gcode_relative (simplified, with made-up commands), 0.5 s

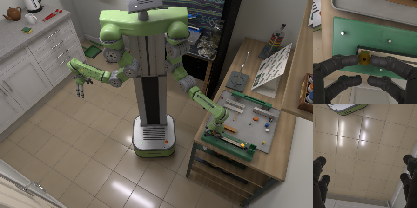R 22 -514 143, 0 0 -100, 95 -31 0, 126, tips 18 -74 147, 18 74 147, -18 74 147, -18 -74 147. L 435 435 80, 0 0 -100, 38 93 0, 15, tips 18 14 130, 18 -17 131, -18 -12 130, -18 12 130. Base. Camera 1136 76 1341, -62 -2 -79, 2 100 -4

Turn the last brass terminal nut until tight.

T2 G91 G1 X-3.0 Y-4.7 Z-0.1 A-0.2 B-0.1 C-16.8 S17.5
T2 M100 (thumb) 0.0 2.5 0.8
T2 M100 (index) 0.0 -5.8 0.6
T2 M100 (middle) 0.0 -1.4 0.6
T2 M100 (ring) 0.0 1.5 0.5
